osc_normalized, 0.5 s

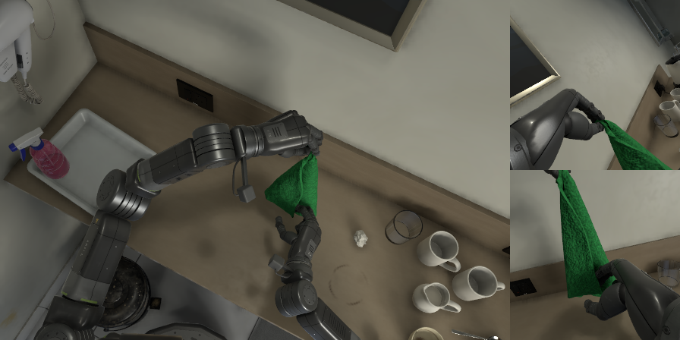R 541 -70 179, 48 67 -56, 88 -40 27, 28, tips 15 24 124, 24 66 125, 6 66 125, -10 40 66, -21 39 60. L 611 -59 417, 43 -44 -79, -55 57 -61, 0, tips 16 -37 126, 26 -50 126, 8 -52 127, -10 -42 56, -22 -42 51. Camera 168 -90 1258, 38 12 -92, 45 -89 6

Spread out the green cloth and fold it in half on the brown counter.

[0.039, -0.015, 0.015, 0.000, 0.000, 0.000, 0.77, 0.000, 0.034, 0.001, 0.000, -0.054, 0.001, 0.000, -0.048, 0.001, 0.000, 0.000, 0.000, 0.000, 0.000, 0.000, 0.000, 0.000, 0.000, 0.000, 0.000, 0.000, 1.00, 0.000, 0.000, 0.000, 0.000, 0.000, 0.000, 0.000, 0.000, 0.000, 0.000, 0.000, 0.000, 0.000, 0.000, 0.000]
